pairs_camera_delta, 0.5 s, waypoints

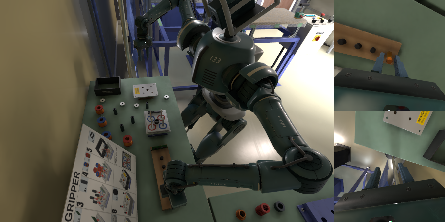R -147 -345 1091, -4 68 73, -75 46 -48, 50. L 20 317 628, -4 68 73, 29 71 -64, 28. Base. Camera 728, 4 -68 -73

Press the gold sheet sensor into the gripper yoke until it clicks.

R: position x=+0 y=+0 z=+0 rotation rx=+0.1 ry=-0.1 rz=-0.1 | L: position x=-1 y=+2 z=+3 rotation rx=+0.0 ry=-0.1 rz=+0.1 grip=-27 | base forward=-1 left=+0 turn_left=+0.0
